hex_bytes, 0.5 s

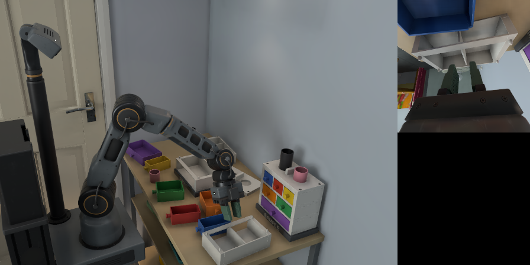R 129 763 992, 23 88 -42, 88 0 48, 26. Base. Camera 870, 1 42 91, 100 -2 0

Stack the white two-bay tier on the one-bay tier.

7A1801A85800800800B98800800800
